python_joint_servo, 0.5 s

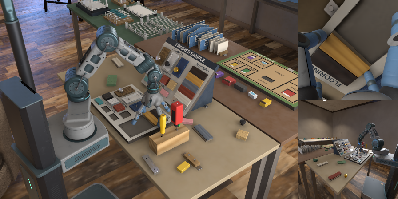R joints -54 89 30 111 2 43 -117, 443 -77 37, -7 1 -100, 16 99 0, 118, tips 0 -69 157, 110 0 149, 0 68 157, -109 0 150. Torso joints 574. Base. Camera -508 -1091 1137, 55 60 -58, 73 -69 -1
arm.servo_j([-0.945, 1.551, 0.520, 1.932, 0.042, 0.749, -2.046])
arm.gripper.move(0.118)
arm.move_thumb(0.000, -0.069, 0.157)
arm.move_index(0.110, 0.000, 0.149)
arm.move_middle(0.000, 0.068, 0.157)
arm.move_ring(-0.109, 0.000, 0.150)
torso.move(0.574)
base.move(0.000, 0.000, 0.000)

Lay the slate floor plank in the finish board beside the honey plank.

arm.gripper.move(0.123)
arm.move_thumb(0.000, -0.071, 0.157)
arm.move_index(0.123, 0.000, 0.139)
arm.move_middle(0.000, 0.071, 0.157)
arm.move_ring(-0.123, 0.000, 0.140)
